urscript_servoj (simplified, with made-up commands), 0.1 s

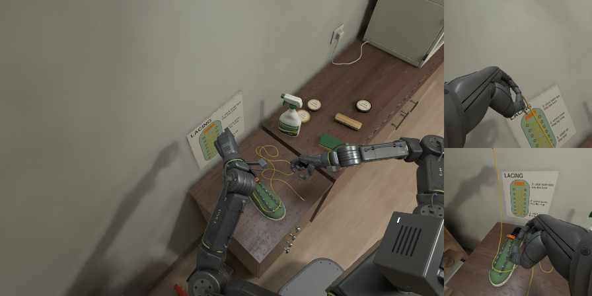R joints 54 62 -59 131 56 -48 79, 462 -90 272, -3 67 -74, 100 8 3, 6, tips 14 26 90, 15 53 92, 5 36 62, -8 34 55, -18 33 50. L joints 82 38 -59 104 37 -56 64, 636 63 485, 55 -43 -72, -78 6 -63, 0, tips 15 -33 91, 16 -43 92, 6 -37 54, -9 -35 48, -18 -34 44. Torso joints 777. Base. Camera 193 322 1295, 46 -22 -86, -59 -80 -10
right: servoj([0.9459, 1.0801, -1.0274, 2.2879, 0.9840, -0.8324, 1.3846])
right: rq_move(235)
right: set_thumb([0.014, 0.026, 0.090])
right: set_index([0.015, 0.053, 0.092])
right: set_middle([0.005, 0.036, 0.062])
right: set_ring([-0.008, 0.034, 0.055])
right: set_little([-0.018, 0.033, 0.050])
left: servoj([1.4335, 0.6605, -1.0275, 1.8215, 0.6539, -0.9789, 1.1220])
left: rq_move(255)
left: set_thumb([0.015, -0.033, 0.091])
left: set_index([0.016, -0.043, 0.092])
left: set_middle([0.006, -0.037, 0.054])
left: set_ring([-0.009, -0.035, 0.048])
left: set_little([-0.018, -0.034, 0.044])
set_torso([0.777])
set_base([0.000, 0.000, 0.0000])

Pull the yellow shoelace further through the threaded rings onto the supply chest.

right: servoj([0.9461, 1.0801, -1.0276, 2.2878, 0.9843, -0.8328, 1.3835])
right: rq_move(234)
right: set_thumb([0.015, 0.027, 0.091])
right: set_little([-0.017, 0.033, 0.050])
left: servoj([1.4541, 0.6237, -1.0194, 1.7683, 0.5520, -0.9683, 1.1302])
left: set_thumb([0.015, -0.039, 0.088])
left: set_index([0.017, -0.039, 0.090])
left: set_middle([0.005, -0.037, 0.054])
left: set_ring([-0.009, -0.036, 0.049])
left: set_little([-0.017, -0.034, 0.044])
set_base([0.000, 0.000, 0.0001])
